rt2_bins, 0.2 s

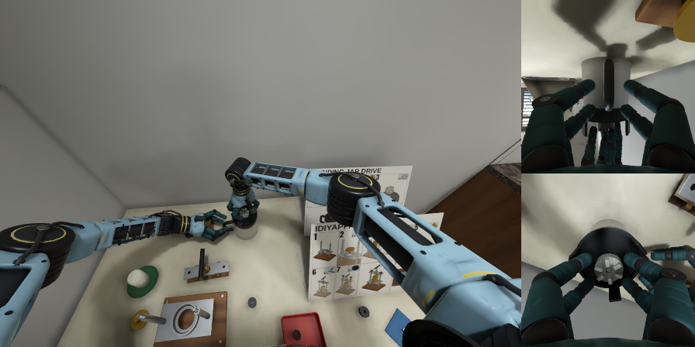R 509 19 141, 0 0 -100, -44 90 0, 37, tips 19 -27 131, 19 27 131, -19 27 131, -19 -26 131. L 495 113 71, 15 -85 -50, 98 17 0, 34, tips 18 27 131, 19 -24 130, -19 -25 130, -19 25 131. Base. Head -6 46. Camera 135 -7 735, 69 -7 -72, -10 -99 0

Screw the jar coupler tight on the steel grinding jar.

0 128 128 152 128 128 128 137 128 121 128 128 131 128 128 133 128 128 123 128 125 142 140 128 128 128 172 128 127 129 128 128 128 128 128 129 128 126 128 128 128 128 128 128
